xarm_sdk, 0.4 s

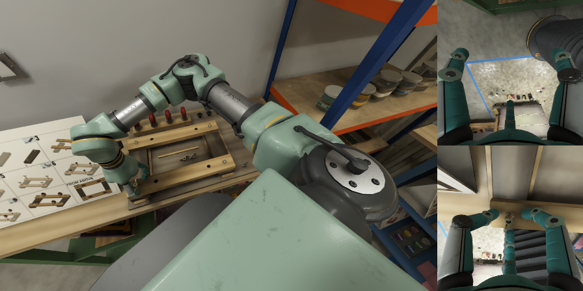R 446 3 78, 0 0 -100, -76 -65 0, 46, tips 0 -31 146, 27 16 147, -26 16 147. L 347 397 281, 0 0 -100, 0 -100 0, 142, tips 0 82 147, 71 -41 147, -71 -41 147. Base. Head -42 52. Camera 81 -48 598, 45 -42 -79, -68 -74 0
right.set_servo_cartesian([446.0, 3.0, 77.6, -179.9, 0.0, -49.3])
right.set_gripper_position(273)
right.move_thumb(0.0, -30.9, 146.4)
right.move_index(26.7, 15.6, 146.8)
right.move_middle(-26.5, 15.6, 146.6)
left.set_servo_cartesian([347.0, 396.6, 281.3, 179.9, 0.1, 0.0])
left.set_gripper_position(850)
left.move_thumb(0.0, 82.0, 146.6)
left.move_index(71.1, -41.1, 146.5)
left.move_middle(-71.1, -41.0, 146.5)
base.move(0.0, 0.0, 0.0)
head.move(-42.5, 52.0)

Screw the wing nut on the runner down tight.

right.set_servo_cartesian([440.2, -26.1, 83.0, -179.9, -0.1, -48.3])
right.set_gripper_position(276)
right.move_thumb(0.0, -31.6, 146.8)
right.move_index(26.7, 15.8, 146.8)
right.move_middle(-27.1, 16.0, 147.1)
left.set_servo_cartesian([347.0, 396.7, 281.3, 179.9, 0.1, 0.0])
base.move(0.1, 0.2, 0.0)
